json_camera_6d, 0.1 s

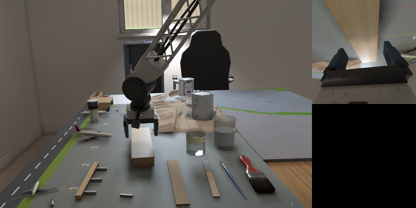R -54 101 1043, 1 88 47, -100 5 -7, 94. Camera 414, -3 -97 -23
{"arm": {"position": [-0.054, 0.101, 1.043], "rotation": [0.086, 0.472, -0.878, -0.996, 0.052, -0.070], "gripper": 0.094}}

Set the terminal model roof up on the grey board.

{"arm": {"position": [-0.054, 0.106, 1.044], "rotation": [0.086, 0.472, -0.877, -0.996, 0.051, -0.070], "gripper": 0.094}}
